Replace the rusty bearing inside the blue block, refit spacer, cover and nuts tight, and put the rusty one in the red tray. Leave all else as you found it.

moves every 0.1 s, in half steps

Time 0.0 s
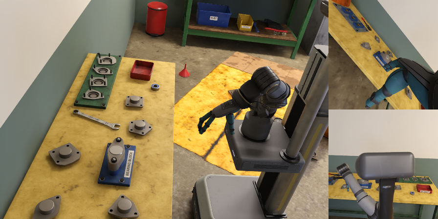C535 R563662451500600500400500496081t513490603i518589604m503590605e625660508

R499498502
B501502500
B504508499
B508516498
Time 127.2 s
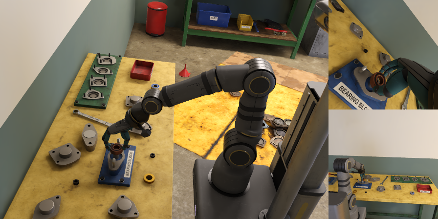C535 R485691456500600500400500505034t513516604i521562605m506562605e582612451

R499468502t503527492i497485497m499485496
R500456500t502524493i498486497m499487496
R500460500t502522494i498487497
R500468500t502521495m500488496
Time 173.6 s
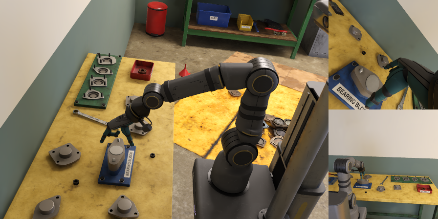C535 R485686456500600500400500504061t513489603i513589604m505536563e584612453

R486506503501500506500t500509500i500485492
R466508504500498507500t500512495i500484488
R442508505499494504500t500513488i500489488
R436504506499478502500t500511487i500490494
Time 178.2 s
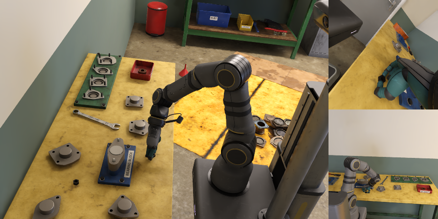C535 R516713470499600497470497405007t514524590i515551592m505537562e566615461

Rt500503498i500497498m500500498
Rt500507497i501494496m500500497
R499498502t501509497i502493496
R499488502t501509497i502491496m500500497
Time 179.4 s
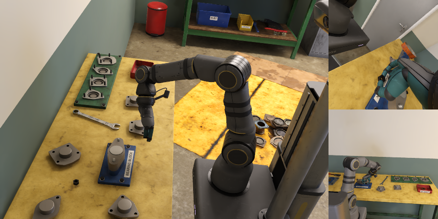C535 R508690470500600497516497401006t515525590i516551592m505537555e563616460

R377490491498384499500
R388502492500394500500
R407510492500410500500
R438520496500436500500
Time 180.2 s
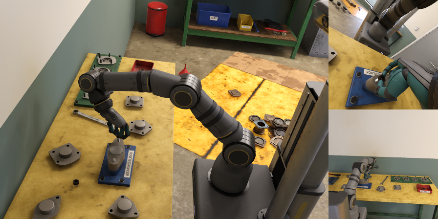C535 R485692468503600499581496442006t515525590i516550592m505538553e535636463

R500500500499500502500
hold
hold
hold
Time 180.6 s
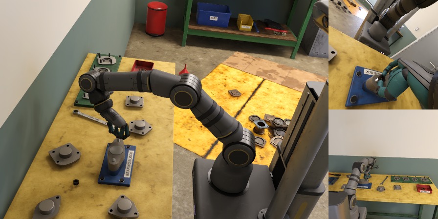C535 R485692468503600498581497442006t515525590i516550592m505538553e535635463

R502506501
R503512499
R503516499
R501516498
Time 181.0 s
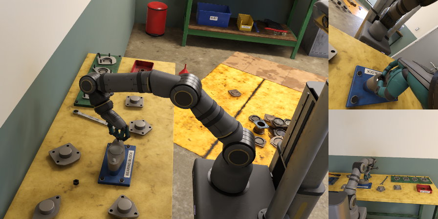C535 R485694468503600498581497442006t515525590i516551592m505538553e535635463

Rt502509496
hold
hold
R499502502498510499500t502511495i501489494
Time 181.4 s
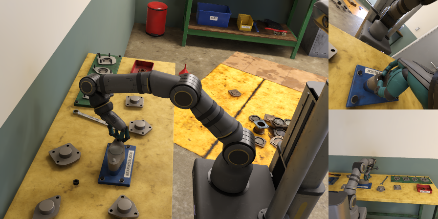C535 R485695468503600498581497442006t515525590i516550592m505538553e535635463

R498502503498526499500t502513494i501487493
R498502503500562500500i502487493
R498502506501600498500i501487492
R500502507501628498500i497487492
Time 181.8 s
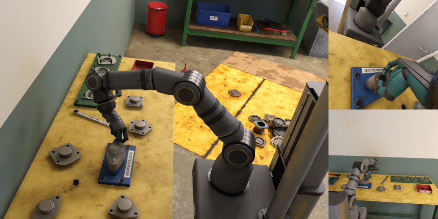C535 R485695468502600497555497417006t515526590i516551592m505538553e538633464

R498502506500640500500
R498500506500644500500
R499500504500644500500
R501500506498644499500
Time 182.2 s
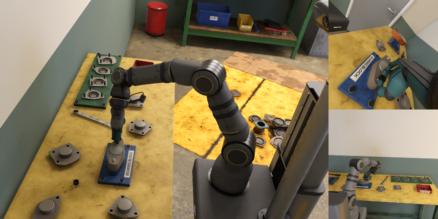C535 R484695468499600497479497402006t515526590i516551592m505538553e550622464

R501500506498644499500
R504502505498644499500
R504502505500642500500
R505502503500632500500
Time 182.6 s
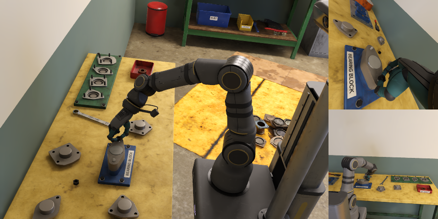C535 R484695469497600498415497448006t515526590i516551592m505538553e567614458

R505502503500618500500
R505502503500598500500
R506502502500584500500
R504502501500572500500
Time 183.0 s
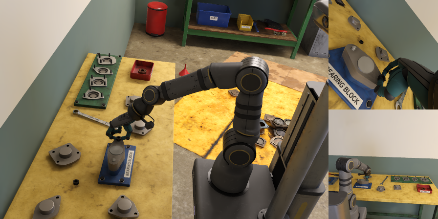C535 R485695469498600500400498502006t516526590i516551592m505538553e578612454

R503502499499564502500
R503502499499562502500
R503502499500564500500
R503502499500568500500
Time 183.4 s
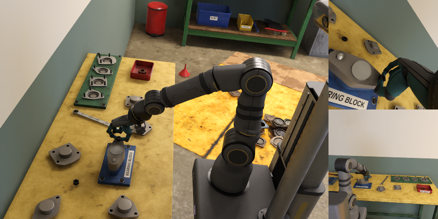C535 R485695469498600500407498537006t516526590i516551592m505538553e580612452

R503502499502576501500
R503502499502592501500
R501500498502610501500t502513494i502485491
R501500498502626501500
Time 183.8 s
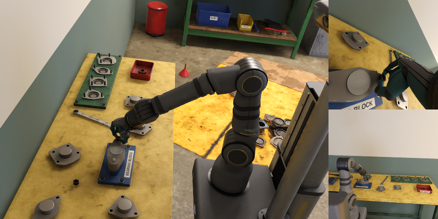C535 R485695469499600501438498579005t515527590i515551592m505538553e576612452

R501498498504636501500
R501498498503642499500
R499498497503644499500
R499498497503644499500
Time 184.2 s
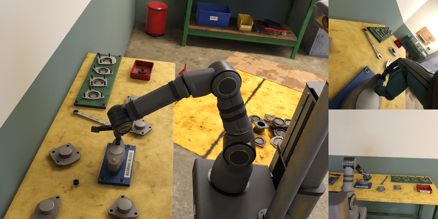C535 R486695469500600502513498599004t516527590i515550592m505538553e558617454

R499498497503642499500
R498498496501642498500
R497498498501638498500
R498498499501602498500
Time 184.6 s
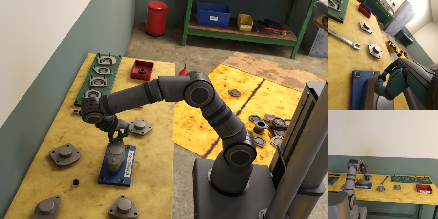C535 R486695468503600502580497560004t516527590i515550592m505538553e542627455

R498498499501558498500
hold
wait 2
Rt501510496i502488494
R499496502t500504499i501495498
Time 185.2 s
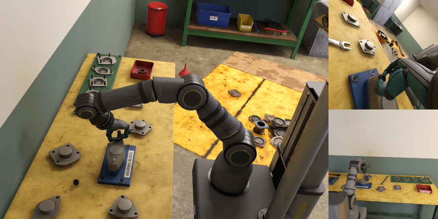C535 R486695468503600502588496546004t516527590i515550592m505538553e538631456

R499496502500498500500t500499500i500501500
R499494502500490500500t500499500
R500496500500452500500t500498499i500501499
R502496501500410500500t500498499i500501499e550456492
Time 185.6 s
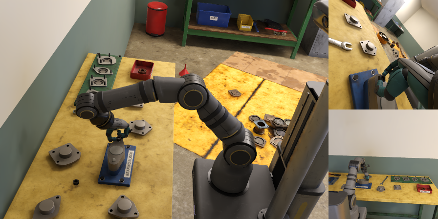C535 R485695468503600502585496552008t516525590i515553592m505538553e539630455

R502496501499376502500t499495500i499505499m500500501
R502496504500362500500i499507499m500499504
R501498503500358500500t499497501m500499506
R502500504500358500500i500502500m500499506
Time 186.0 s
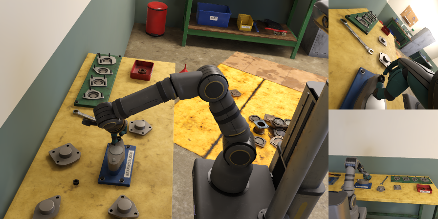C535 R485694468501600503528497596015t515520590i514559591m505537557e552620454

R502500504500360500500t499500500m500500505
R501500503500360500500
R501500503500360500500m500500502
R499500502498362499500
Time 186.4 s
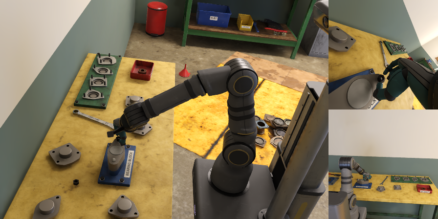C535 R486695469499600503451497587015t514520590i514559591m505537562e571613452

R499500502499378502500
R497498501499398502500
R496498502501416503500
R496498502501428503500
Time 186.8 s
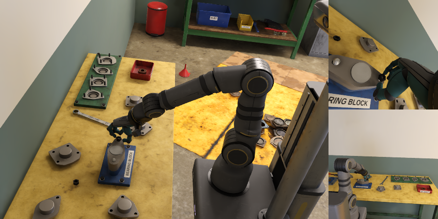C535 R486695469498600501409498541015t514520590i514559591m505536562e580612452

R495498504501432503500
R495500504500432500500
R496500502500430500500
R496500499500422500500
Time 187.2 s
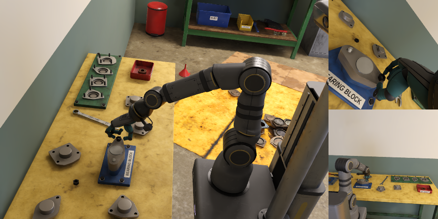C535 R486695469498600500400498504015t514520590i514559591m505536562e580612454

R494498498499402502500
R494496498498382503500
R494496498498366503500
R494498498498360503500
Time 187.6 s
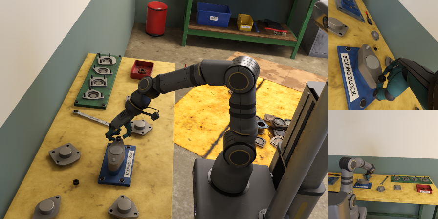C535 R485695469498600498416498446015t514520590i514559591m505536562e569614457

R496500499499358502500
R498502499497358501500
R501502498498358499500
R502502497498358499500
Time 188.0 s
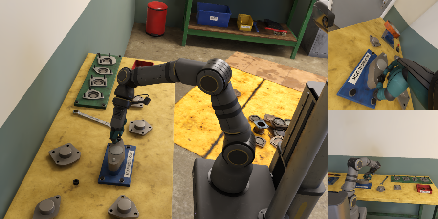C535 R484695469499600497481497402015t514520590i514559591m505536562e552621463

R501502498498358499500
R501502498498358499500
R501502498498358499500e430564486
R501500498500372500500
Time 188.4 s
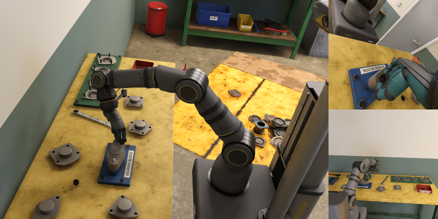C535 R485695468502600497558497419015t514520590i514559591m505536562e538633464

R501500498500414500500
R500498500500456500500
R500500500
hold
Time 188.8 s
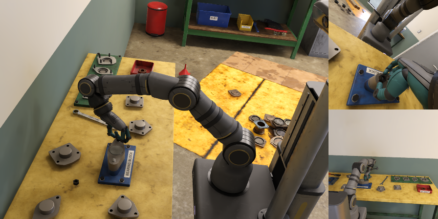C535 R485695468503600498584497446015t514520590i514559591m505536562e534636462

hold
Rt500501500i500499500
Rt500505500i500495500
hold
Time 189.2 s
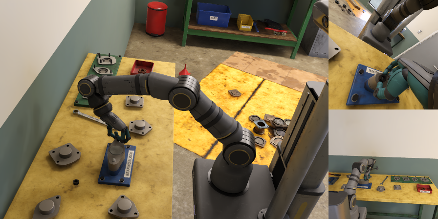C535 R485695468503600498584497447013t514521590i514558591m505536562e534636462

Ri500495500
Ri500495500
Ri500495500
Rt500499500i500497500
Rt501502499i501496498
Rt501509496i502491495m500500498
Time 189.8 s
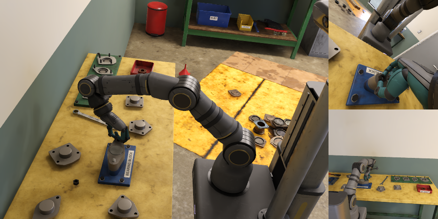C535 R485695468503600498584497446007t514524590i515552592m505536562e534636462

Rt502515493i503486491m500500497
R499498502500502500500
R499498502500532500500t502515493i503485491m500500497
R501498503500574500500
